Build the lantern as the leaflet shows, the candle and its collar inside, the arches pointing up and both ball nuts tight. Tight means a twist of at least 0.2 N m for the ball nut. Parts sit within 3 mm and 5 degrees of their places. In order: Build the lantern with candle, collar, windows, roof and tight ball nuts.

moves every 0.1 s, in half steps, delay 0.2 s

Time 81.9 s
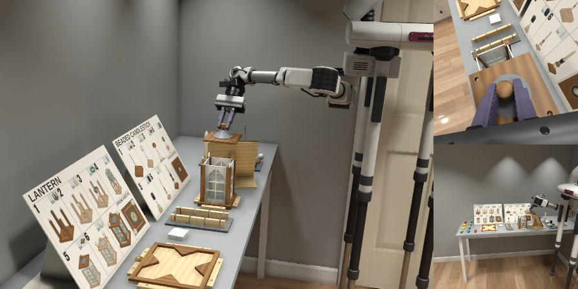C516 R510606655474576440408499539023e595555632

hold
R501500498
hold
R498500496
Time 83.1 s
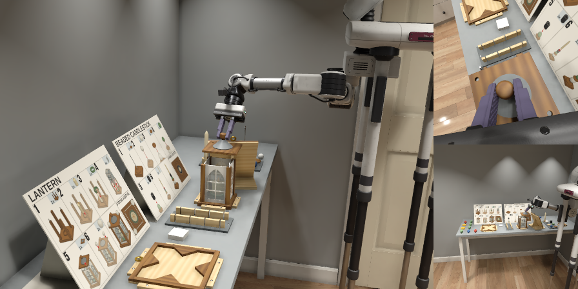C516 R506611639475575439407500538023e599558629

R493522478
R498520492
R500516500
R499514502
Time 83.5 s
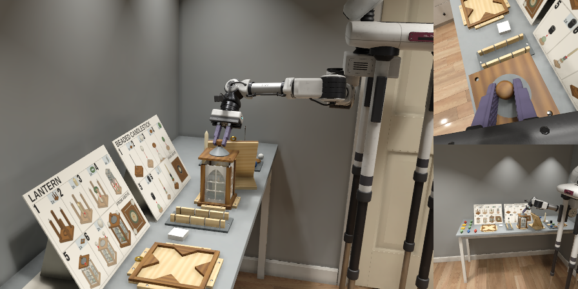C516 R504615633475575438407501538023e599561629

R499508502
hold
hold
R500506500
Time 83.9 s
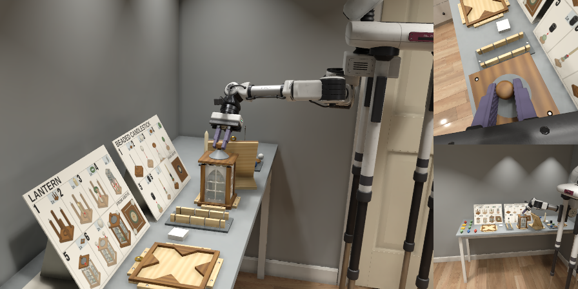C516 R504617633475575438407501538023e599562629

R500512500
R500516500
R502514501
hold
hold
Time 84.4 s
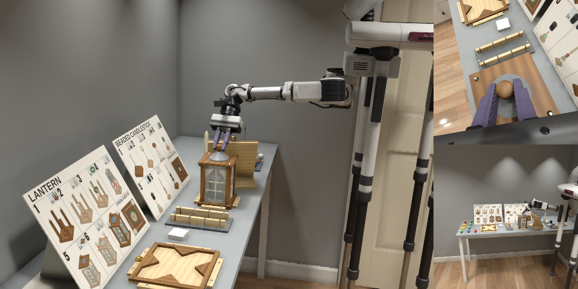C516 R504619633475575438407501538023e598563628

R500504500500500500500
hold
R500500500
hold
hold
hold
R500500500500500500515
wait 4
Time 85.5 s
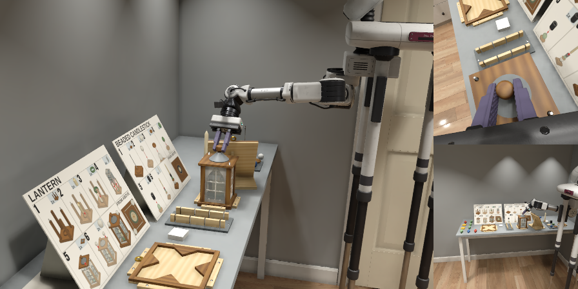C516 R504620633475574438407500538023e598563628

hold
hold
hold
R503480507
R505458515500502500508
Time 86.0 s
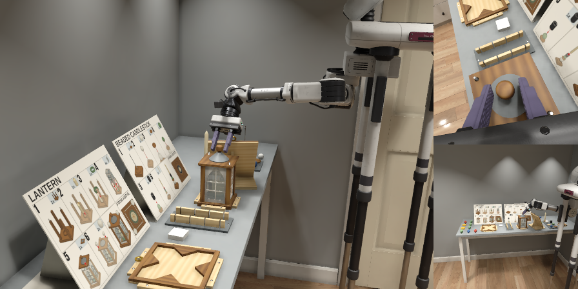C516 R504620633475574438407500538038e598563628

R501442527503512499500
R494442542504528501500
R481460566509552501500
R470484590512574500500
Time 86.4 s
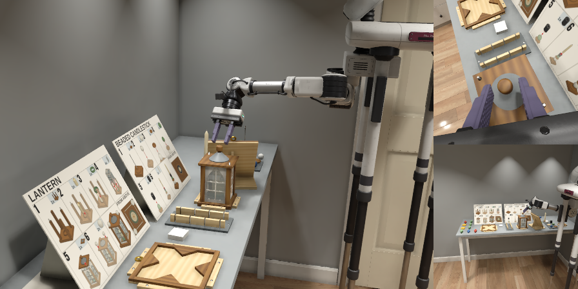C516 R504610639470575442411500546046e601558629

R469504611509590497500
R473512623500602493500
R480518623482604488500
R489520617464602486500
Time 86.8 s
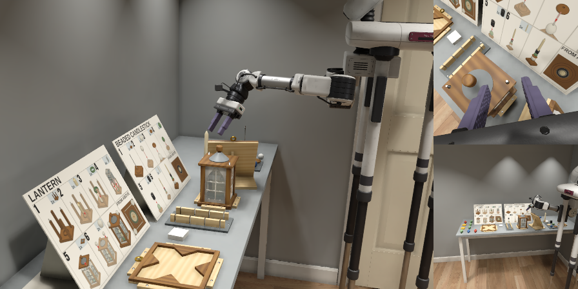C516 R498609660446579471452499588046e606561626

R497524610452596486500
R502524604444592487500
R508524598443592489500
R512526596443592489500
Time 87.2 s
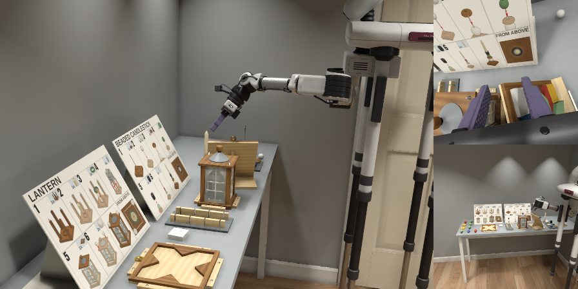C516 R497613682439578487519530593046e600557629

R518528593444592490500e460488522
R521526592443592492500e461492520
R523528589444592495500e459506519
R526526588443594496500e460500522
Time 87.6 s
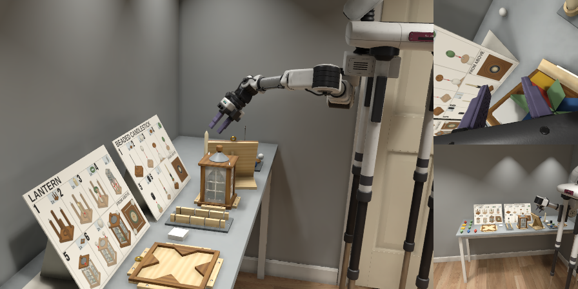C516 R501618701438578495569557545046e592553634

R532528587442594498500e458510520
R535528585442592501500e458504525
R538528584444592502500e457508527
R540528581445594505500e460500529
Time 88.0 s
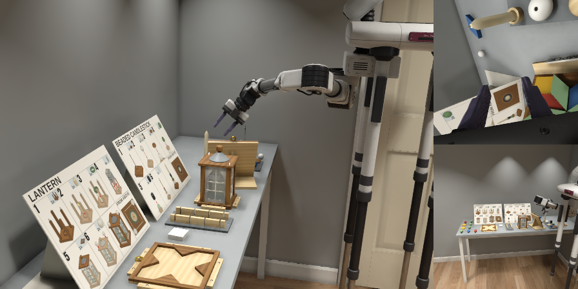C516 R507624719438579503574560470046e583554639

R545530582445594505500e456506531
R549530579445594507500e456502535
R553532580446594506500e453504539
R558532576447594504500e455496544
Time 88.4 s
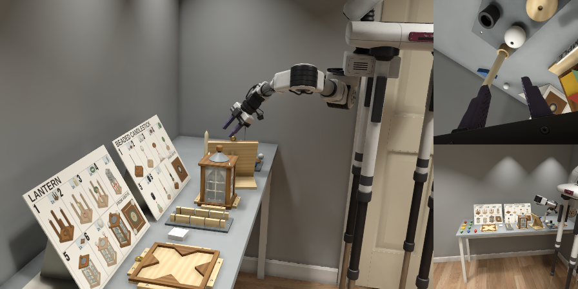C516 R516630736440579512531537413046e574555645

R565536573448594492500e452502545
R569536566449592479500e449508553
R573538560450590467500e445508562
R578538553450590463500e442496579
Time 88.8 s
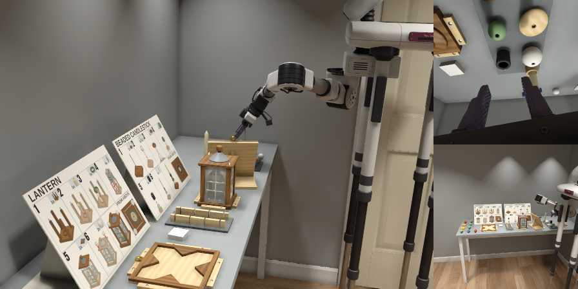C516 R529637750455587517469503405046e564555655

R583540549454590461500e441496591
R584540547461590461500e444508590
R581542541473584468500
R570540531484572477500
